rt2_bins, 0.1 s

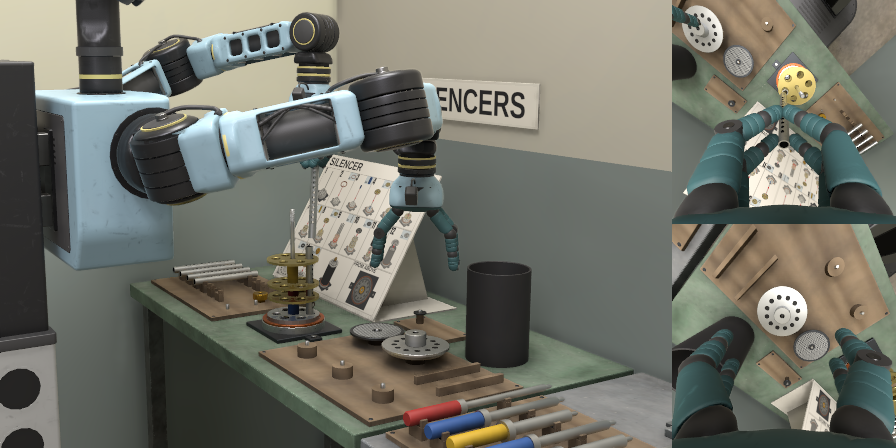R 498 -156 168, 0 0 -100, -76 65 0, 107, tips 19 -61 131, 19 62 131, -19 61 131, -19 -61 131. L 456 102 300, -4 -3 -100, -68 74 1, 0, tips 19 5 131, 19 -8 130, -19 -13 131, -19 13 131. Base. Camera -359 -1374 502, 50 85 -18, 86 -51 0

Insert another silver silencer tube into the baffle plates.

0 128 128 128 128 128 128 12 128 128 128 128 128 128 128 128 128 128 128 128 122 126 128 128 128 128 255 128 128 128 128 128 128 128 128 128 128 128 128 128 128 128
